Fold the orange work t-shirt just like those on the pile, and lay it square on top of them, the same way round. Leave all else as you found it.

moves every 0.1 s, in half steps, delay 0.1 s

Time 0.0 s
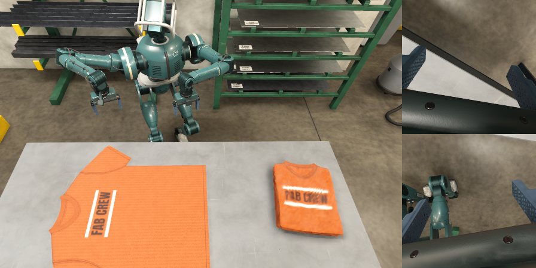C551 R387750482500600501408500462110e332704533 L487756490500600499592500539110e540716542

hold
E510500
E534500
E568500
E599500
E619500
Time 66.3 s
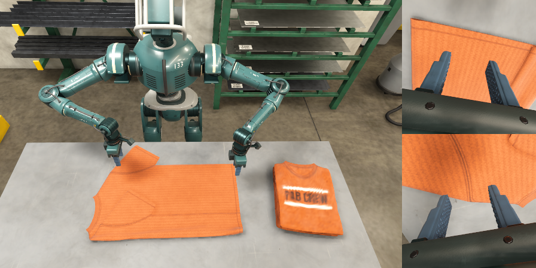C551 R410766418501599488505488401051e342701458 L548765406501599488504488401048e593697471

R516532564506500500500 L497528540
R516532564506500500500 L499530540504500500500
R516534564506500500500 L499532538506500500500
R517534562506500500500 L499532536506500500500e504498510
R515532560 L499530532504500500500e504494508
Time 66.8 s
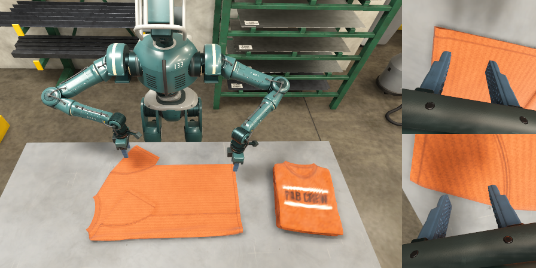C551 R414775435501600492504492400051e342705460 L548773417500600493504493400048e595698476

R515530556504500500500 L499528530504500500500e502502508
R513530550506500500500 L497526530506500500500e502506508
R511528544506500500500 L499524526
R509522538506500500500 L500520520504500500500
R509518532 L500518518506500500500
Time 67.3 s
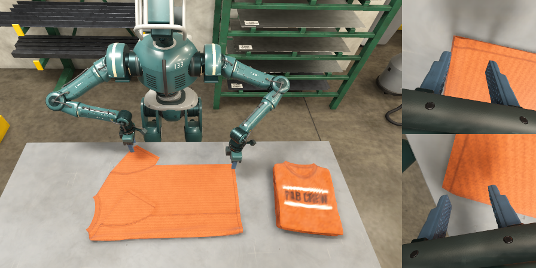C551 R418782448500600496504496400051e344711461 L547779424500600496504496400048e595698478

R507512522504500500500 L500514514506500500500
R504508514506500500500 L500508508504500500500
R500504506 L500502504
R500502502
L500500500
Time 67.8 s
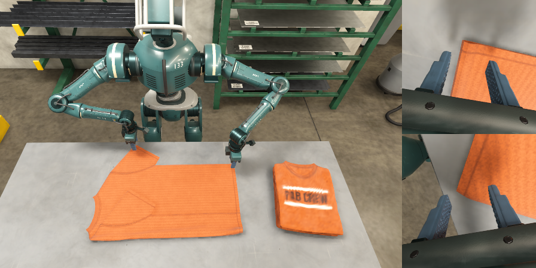C551 R419785454500600500504500400051e345714461 L547782427500600500504500400048e595699478

hold
R500502498 L500502500
R500510498 L500510498
R498518498 L500520496
R498528496 L500530494
R498534496 L500536494
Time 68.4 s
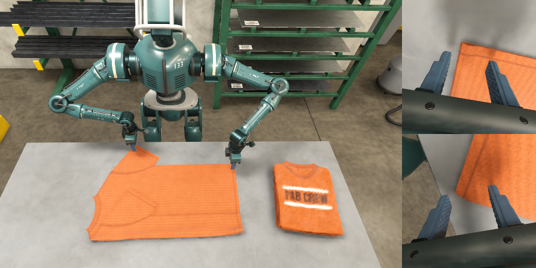C551 R419788453500600500504500400051e346715461 L547785426500600500504500400048e595700477

R500530496 L502532494
R500522498 L502526496
R498516498 L500516498
R498512500 L500510500
R498510500
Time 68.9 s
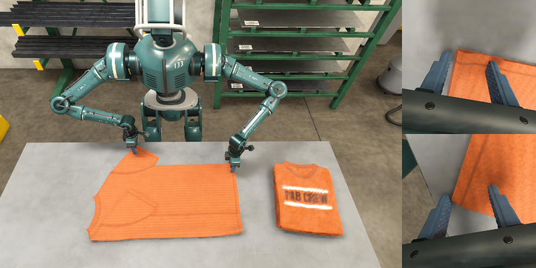C551 R419793453500600499505499400051e346717462 L548791425500600499504499400048e593703475

R498506500 L500506500
hold
R498504500
L500504502
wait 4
R498504500502500500490 L500504500502500500492
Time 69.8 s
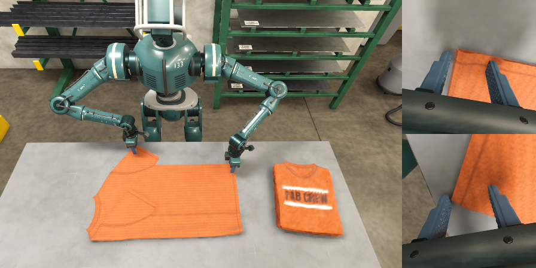C551 R419793453500600500505500400051e346717462 L548791425500600499504499400048e594703475

R498504500502500500490
hold
L500506502502500500497
L500506504502500500490
R500506502 L502504504
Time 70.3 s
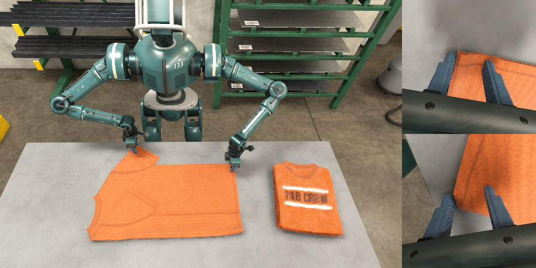C551 R419793452501600500505500400041e346717462 L547791425500600499504499400033e593703475

R500506502502500500490
R498504504502500500490 L502506502
R498504504
hold
R500506502502500500490 L502506504502500500490
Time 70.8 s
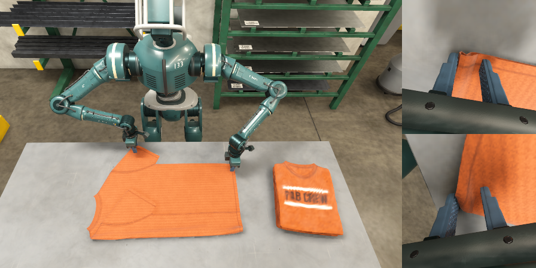C551 R419793452501600500505500400031e346717462 L548791425500600499504499400030e593703475

R500506502502500500490 L500506504502500500490
L500506502502500500490
hold
R498504504 L502506504502500500503
hold
